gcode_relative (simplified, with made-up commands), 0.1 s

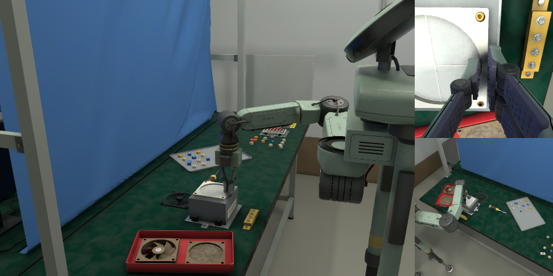R 597 -190 112, 0 0 -100, -100 2 0, 7. Base. Camera 240 1002 712, 32 -89 -31, -94 -34 -2

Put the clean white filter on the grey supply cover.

G91 G1 X0.0 Y0.0 Z-1.1 A0.0 B0.0 C0.0 S4.6
